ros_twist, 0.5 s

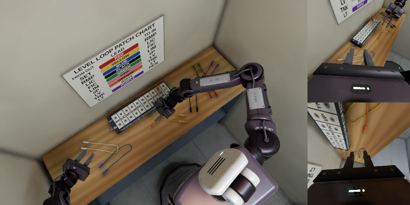R 497 -28 135, 9 65 -75, -95 -17 -27, 29. L 493 355 253, 47 -69 -55, -85 -53 -6, 30. Base. Camera 140 148 1319, 34 -17 -93, -57 -82 -5

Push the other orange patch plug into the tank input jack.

right_twist: {linear: {x: -0.001, y: 0.037, z: -0.113}, angular: {x: 0.12, y: 0.48, z: -0.28}}
right_gripper: {position: 0.029}
left_twist: {linear: {x: 0.001, y: 0.038, z: -0.023}, angular: {x: -0.13, y: 0.04, z: 0.09}}
left_gripper: {position: 0.030}
cmd_vel: {linear: {x: 0.000, y: 0.000}, angular: {z: 0.000}}
